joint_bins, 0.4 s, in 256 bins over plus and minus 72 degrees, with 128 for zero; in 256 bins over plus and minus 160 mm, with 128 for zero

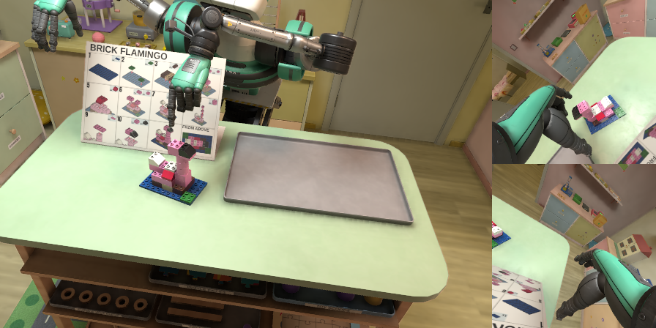R joints 18 115 30 103 108 -78 24, 497 -360 1106, 0 0 -100, 100 0 0, 96, tips 15 -12 123, 21 106 124, 4 106 125, -13 107 122, -28 104 102. L joints 130 29 -87 96 80 -84 61, 571 15 1017, 0 1 -100, -99 13 0, 72, tips 15 12 123, 15 -105 124, 6 -44 74, -10 -40 66, -22 -39 60. Torso joints 123. Base. Camera 1286 357 1499, -75 -18 -63, -29 95 7

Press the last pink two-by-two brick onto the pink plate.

done
